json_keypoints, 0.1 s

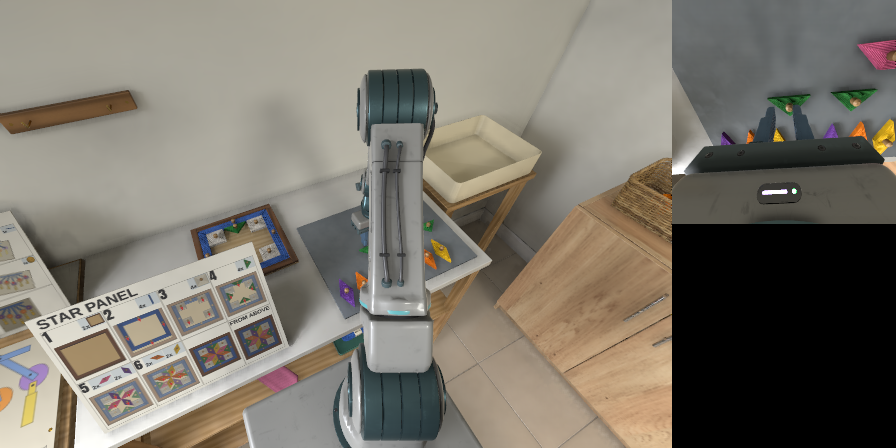R 483 -226 64, 0 0 -100, 1 -100 0, 24. Base. Camera -6 116 798, 60 -28 -75, -43 -90 0
{"arm": {"points": [482.7, -226.3, 183.9, 482.5, -204.1, 63.9, 483.1, -248.6, 63.9]}, "base": [0.0, 0.0, 0.000]}

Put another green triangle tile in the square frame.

{"arm": {"points": [476.0, -236.1, 176.1, 475.4, -214.1, 56.1, 476.0, -258.6, 56.2]}}
